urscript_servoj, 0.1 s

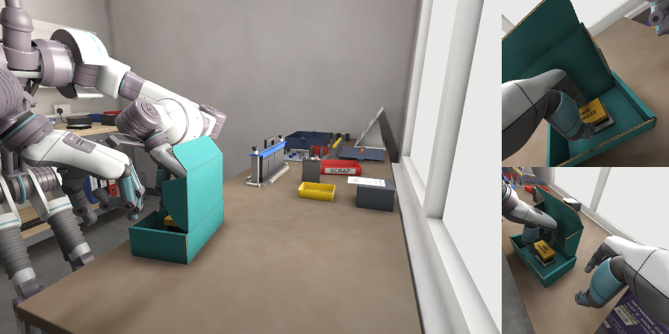R joints 129 54 -121 109 102 -31 10, 682 -138 154, -17 20 -97, 75 66 0, 31, tips 21 23 154, 22 93 155, 8 54 93. L joints 81 38 -74 121 29 -99 87, 642 70 74, -1 1 -100, -96 -27 1, 27, tips 22 -25 153, 22 -89 155, 9 -56 78. Torso joints 471. Base. Camera 1136 -409 364, -50 83 -26, 86 52 0
servoj([2.2460, 0.9412, -2.1050, 1.9048, 1.7726, -0.5351, 0.1778]) # right
rq_move(189) # right
set_thumb([0.021, 0.023, 0.154]) # right
set_index([0.022, 0.093, 0.155]) # right
set_middle([0.008, 0.054, 0.093]) # right
servoj([1.4184, 0.6658, -1.2940, 2.1181, 0.4975, -1.7283, 1.5255]) # left
rq_move(197) # left
set_thumb([0.022, -0.025, 0.153]) # left
set_index([0.022, -0.089, 0.155]) # left
set_middle([0.009, -0.056, 0.078]) # left
set_torso([0.471])
set_base([0.000, 0.000, 0.0000])

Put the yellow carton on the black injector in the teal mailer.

rq_move(188) # right
set_thumb([0.021, 0.022, 0.153]) # right
servoj([1.4114, 0.6674, -1.2978, 2.1175, 0.4876, -1.7199, 1.5286]) # left
rq_move(198) # left
set_thumb([0.022, -0.024, 0.153]) # left
set_index([0.022, -0.090, 0.155]) # left
set_base([0.000, 0.000, -0.0001])
